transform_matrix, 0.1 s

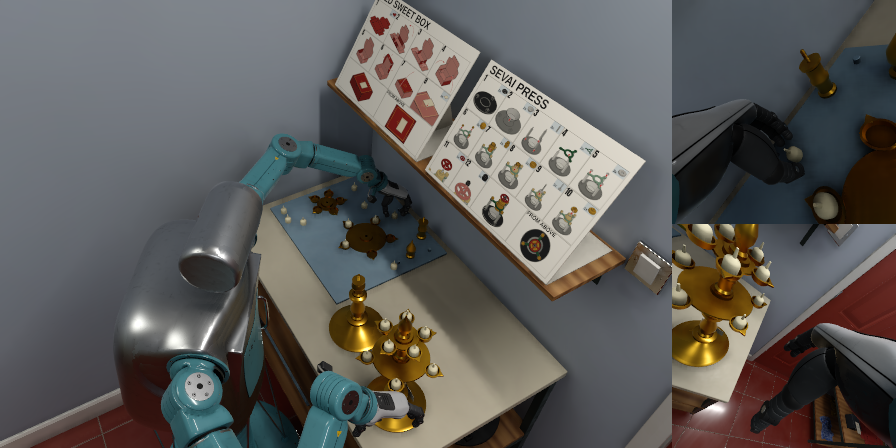R 454 -233 272, 0 0 -100, 95 30 0, 96, tips 15 -12 123, 21 106 124, 4 106 125. L 510 627 32, 0 0 -100, -96 -27 0, 38, tips 15 -20 125, 24 -73 126, 6 -73 125. Base. Camera 388 -745 1347, -4 71 -71, 100 5 -1
right matrix: -0.299 0.954 -0.001 0.454 0.954 0.299 -0.003 -0.233 -0.003 -0.002 -1.000 0.272; gripper: 0.096; thumb: 0.015 -0.012 0.123; index: 0.021 0.106 0.124; middle: 0.004 0.106 0.125
left matrix: 0.273 -0.962 0.002 0.510 -0.962 -0.273 0.001 0.627 -0.001 -0.002 -1.000 0.032; gripper: 0.038; thumb: 0.015 -0.020 0.125; index: 0.024 -0.073 0.126; middle: 0.006 -0.073 0.125
base: 0.000 0.000 0.000

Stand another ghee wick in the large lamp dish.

left matrix: 0.273 -0.962 0.002 0.510 -0.962 -0.273 0.002 0.627 -0.001 -0.003 -1.000 0.028
